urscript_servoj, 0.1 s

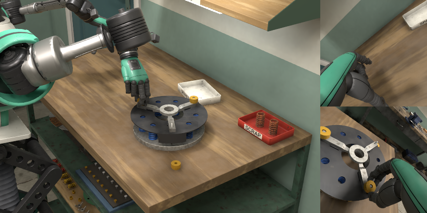R joints 122 30 -121 108 100 -105 170, 422 -178 93, -1 -2 -100, -19 -98 2, 16, tips 9 31 124, 25 63 126, 6 60 124, -10 42 57, -22 42 51. L joints 75 56 -60 126 53 -89 62, 484 155 147, 0 -1 -100, -100 0 0, 72, tips 16 13 123, 15 -106 124, 6 -43 74, -10 -40 66, -22 -39 59. Torso joints 238. Base. Camera -248 -1308 796, 48 73 -48, 83 -55 0
servoj([2.1317, 0.5263, -2.1047, 1.8902, 1.7471, -1.8389, 2.9732]) # right
rq_move(213) # right
set_thumb([0.009, 0.031, 0.124]) # right
set_index([0.025, 0.063, 0.126]) # right
set_middle([0.006, 0.060, 0.124]) # right
set_ring([-0.010, 0.042, 0.057]) # right
set_little([-0.022, 0.042, 0.051]) # right
servoj([1.3173, 0.9693, -1.0452, 2.1920, 0.9247, -1.5604, 1.0762]) # left
rq_move(64) # left
set_thumb([0.016, 0.013, 0.123]) # left
set_index([0.015, -0.106, 0.124]) # left
set_middle([0.006, -0.043, 0.074]) # left
set_ring([-0.010, -0.040, 0.066]) # left
set_little([-0.022, -0.039, 0.059]) # left
set_torso([0.238])
set_base([0.000, 0.000, 0.0000])

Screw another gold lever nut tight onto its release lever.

servoj([2.1361, 0.5336, -2.1022, 1.8962, 1.7461, -1.8386, 2.9760]) # right
rq_move(250) # right
set_thumb([0.008, 0.031, 0.124]) # right
set_index([0.025, 0.063, 0.125]) # right
set_middle([0.006, 0.059, 0.124]) # right
set_ring([-0.009, 0.041, 0.058]) # right
set_little([-0.022, 0.041, 0.052]) # right
servoj([1.3169, 0.9686, -1.0457, 2.1903, 0.9246, -1.5599, 1.0755]) # left
rq_move(63) # left
set_index([0.016, -0.106, 0.124]) # left
set_ring([-0.010, -0.041, 0.066]) # left
set_base([0.000, 0.000, -0.0001])
